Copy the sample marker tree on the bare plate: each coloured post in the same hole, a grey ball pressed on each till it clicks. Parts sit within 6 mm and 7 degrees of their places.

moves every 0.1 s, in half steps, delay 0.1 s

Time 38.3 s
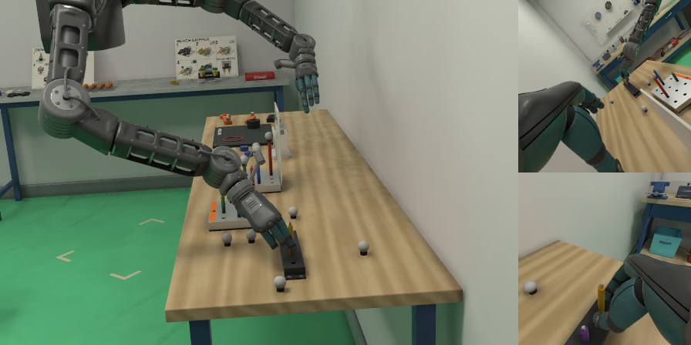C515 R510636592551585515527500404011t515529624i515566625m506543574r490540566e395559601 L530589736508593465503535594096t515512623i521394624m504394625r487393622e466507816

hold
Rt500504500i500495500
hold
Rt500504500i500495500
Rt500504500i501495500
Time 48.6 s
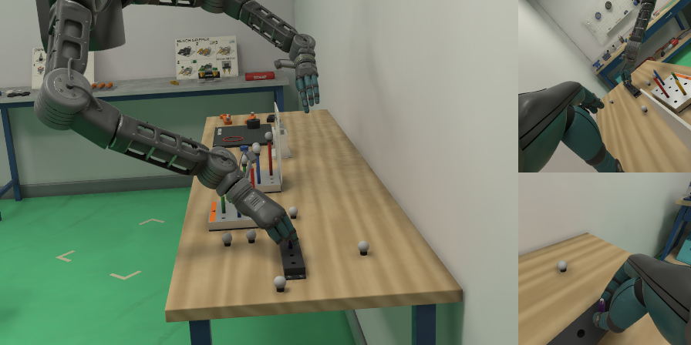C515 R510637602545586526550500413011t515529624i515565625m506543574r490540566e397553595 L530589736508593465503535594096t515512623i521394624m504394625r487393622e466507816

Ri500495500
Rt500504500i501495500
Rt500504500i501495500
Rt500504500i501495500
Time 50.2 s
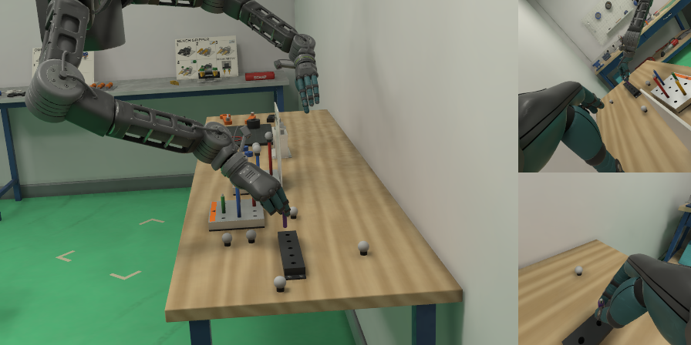C515 R507624616544586527553500415000t515536624i516556625m506544567r490541558e395548591 L530589736508593465503535594096t515512623i521394624m504394625r487393622e466507816

R481464608500488500500m500500497r500501498
R475470611500488500500
R472472611500488500500e498526521
R462480609503488500500m500501499r500501499e496524523
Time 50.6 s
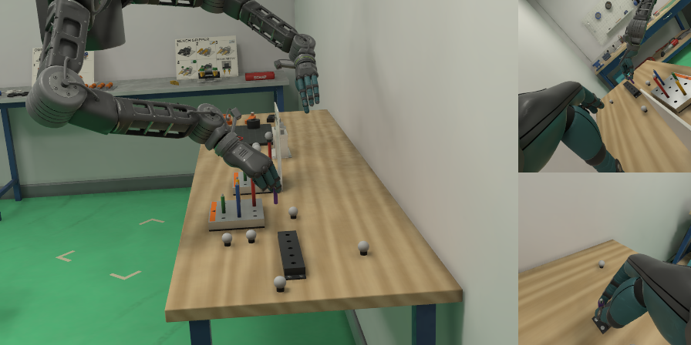C515 R502617638542586530559499420000t515536624i516556625m506544564r490542556e394551594 L530589736508593465503535594096t515512623i521394624m504394625r487393622e466507816

R454486603501488499500e489526524
R441498598500488500500e479528528
R434506597500486500500e473526530
R430512592500488500500e469524531
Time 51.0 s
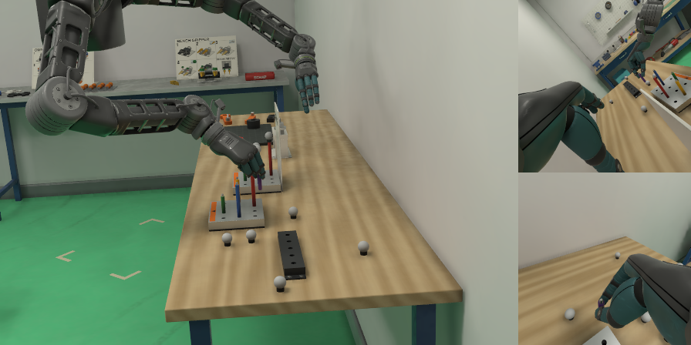C515 R492615658539586534566499425000t515536624i516556625m507545563r490543555e392557599 L530589736508593465503535594096t515512623i521394624m504394625r487393622e466507816

R426518588500488500500e468524533
R425524587500490500500e468524536
R429528582500490500500
R440540570503492500500
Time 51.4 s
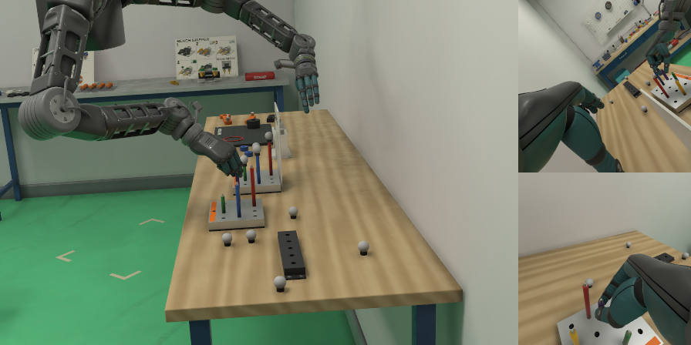C515 R478619676536586536572499430000t515536624i516556625m507545563r490543555e386562606 L530589736508593465503535594096t515512623i521394624m504394625r487393622e466507816

R453550555503492500500
R472550532
R488542514
R499524501
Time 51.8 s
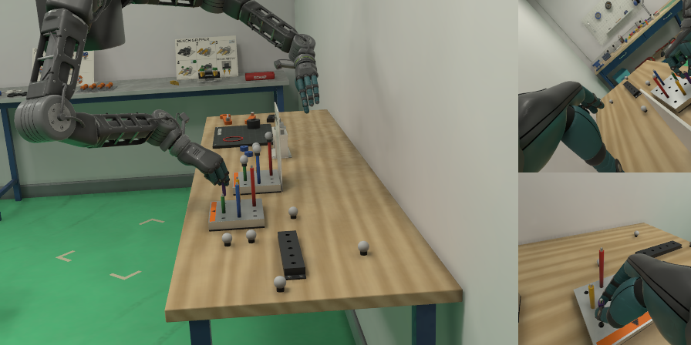C515 R470628686535585539574500433000t515536624i516556625m507545563r490543555e381566613 L530589736508593465503535594096t515512623i521394624m504394625r487393622e466507816

hold
Rt502511496
R500500500
hold
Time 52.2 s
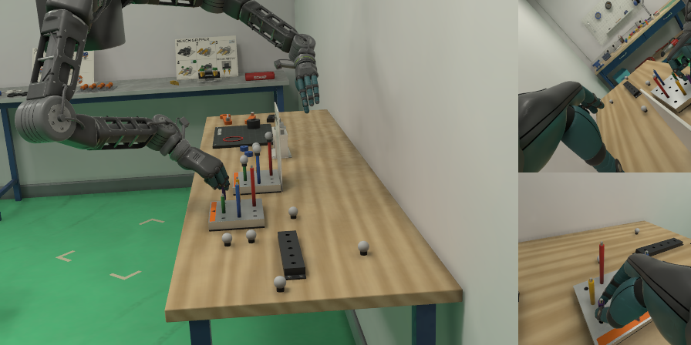C515 R469630686535585539574500433000t515536624i516556626m507545563r490543555e381566614 L530589736508593465503535594096t515512623i521394624m504394625r487393622e466507816

R500504500
R500508500
R499510499
R500508500
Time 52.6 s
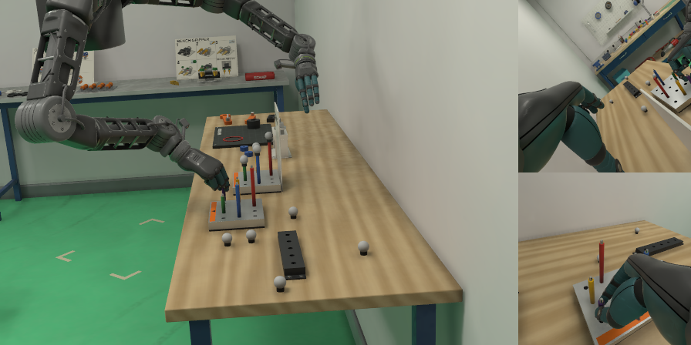C515 R469631686535585539574500433000t515536624i516556626m507545563r490543555e381566614 L530589736508593465503535594096t515512623i521394624m504394625r487393622e466507816

R500508500
R500508500
R500508500
hold
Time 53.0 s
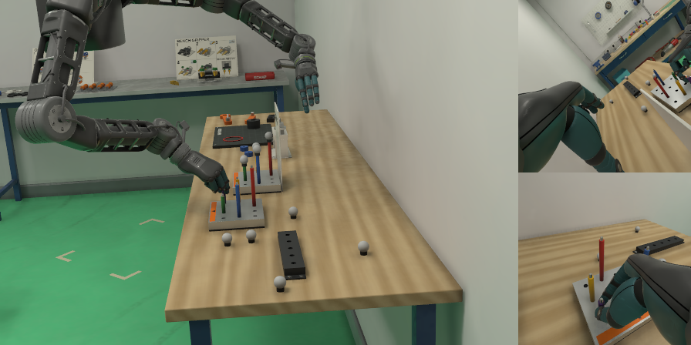C515 R469633686535585539574500433000t515536624i516556626m507545563r490543555e381566614 L530589736508593465503535594096t515512623i521394624m504394625r487393622e466507816

hold
hold
R500506500
R500512500
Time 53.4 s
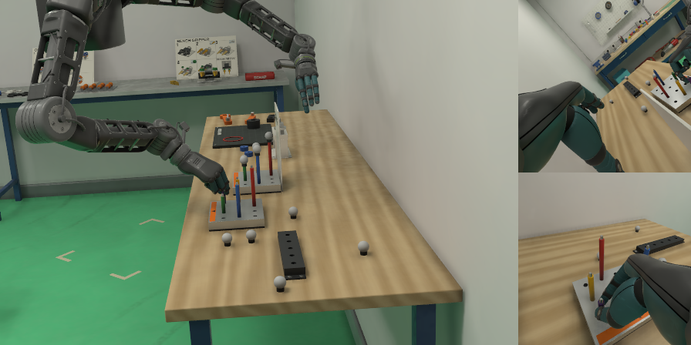C515 R469633686535585539574500433000t515536624i516556626m507545563r490543555e381567615 L530589736508593465503535594096t515512623i521394624m504394625r487393622e466507816

R500518500e508504500
R500518500
R499516499
R499510501
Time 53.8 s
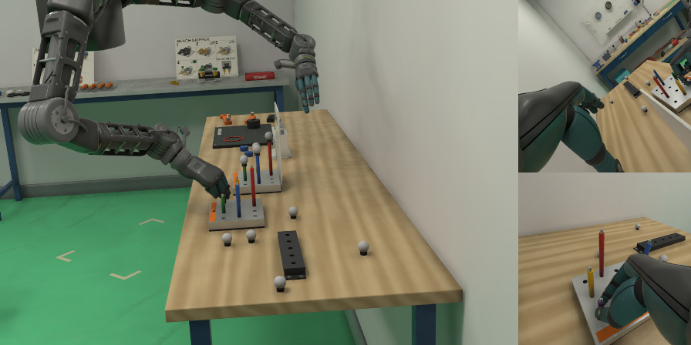C515 R469637686535585539574500433000t515536624i516556626m507545563r490543555e382567615 L530589736508593465503535594096t515512623i521394624m504394625r487393622e466507816

hold
R500502500
hold
hold
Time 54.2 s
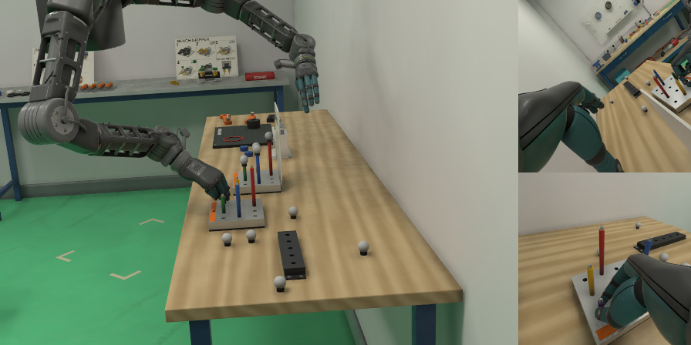C515 R469638686535585539574500433000t515536624i516556626m507545563r490543555e382568615 L530589736508593465503535594096t515512623i521394624m504394625r487393622e466507816

Rt502510497
Rt501505499i501495498
R500500500499502501500t499500500i500499500
R500500500499504501500t500498500i500502500
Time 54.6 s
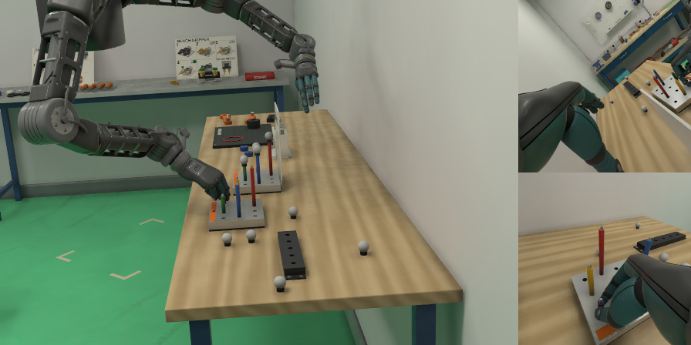C515 R469638686535585539574500433000t515536624i516556625m507545563r490543555e382567615 L530589736508593465503535594096t515512623i521394624m504394625r487393622e466507816

R500500500500506500500t500496500i499504500
R499492499500506500500t500490500i499512500m500500502r500499503
R496476496t500485500i499516500m500501504r500498506
R501456483t500490500i499512500m500499507r500498508
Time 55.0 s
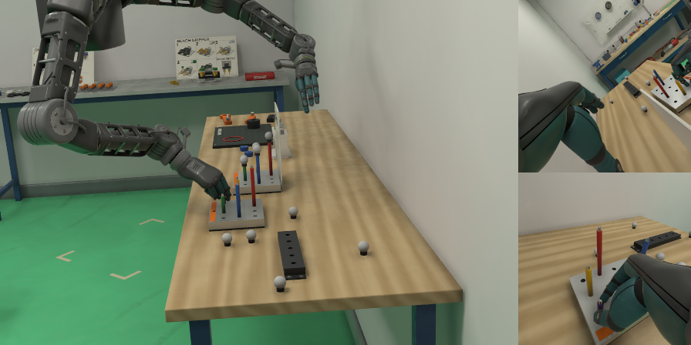C515 R469637686536586537572500430011t515529624i516564626m507545564r490542557e381568617 L530589736508593465503535594096t515512623i521394624m504394625r487393622e466507816

R510440464500502500500i500505500m500499504
R525432444m500499505r500499504
R538432435500504500500m500499505r500500503e518464443
R551440428500504500500r500500502e529464446
